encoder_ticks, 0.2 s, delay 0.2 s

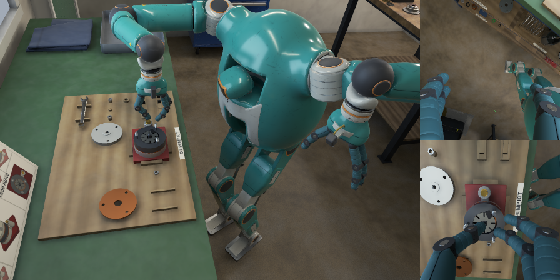R joints 87 53 -59 115 91 -100 -74, 400 -116 140, 1 -2 -100, -90 43 -2, 21, tips 0 -16 146, 12 31 147, -12 13 146. L joints 95 128 -61 134 -57 96 -59, 232 398 265, 1 0 -100, 0 -100 0, 126, tips 0 75 145, 12 -74 147, -12 -74 147. Torso joints 471. Base. Camera 819 582 822, -50 -51 -69, -76 65 7
3038,2646,1381,3360,3088,909,1208,21,0,-16,146,12,31,147,-12,13,146,3127,3509,1355,3567,1396,3144,1382,126,0,75,145,12,-74,147,-12,-74,147,471,0,0,2048

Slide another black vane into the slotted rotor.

3038,2645,1381,3359,3088,908,1208,21,0,-16,145,12,31,146,-12,14,146,3126,3510,1354,3567,1395,3144,1380,126,0,75,145,12,-74,147,-12,-74,147,471,11,28,1954
